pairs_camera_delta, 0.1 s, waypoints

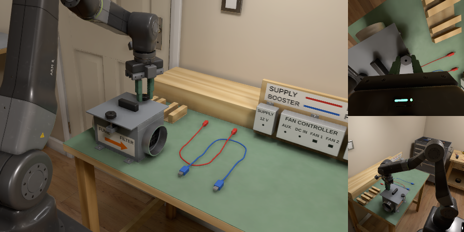R -94 -63 1068, -4 89 46, 81 -24 53, 29. Base. Camera 588, 4 -88 -47

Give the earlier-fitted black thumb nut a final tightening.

position x=+1 y=-1 z=+2 rotation rx=-1.1 ry=+32.8 rz=+17.0 grip=-28 | base forward=+1 left=+0 turn_left=+0.0
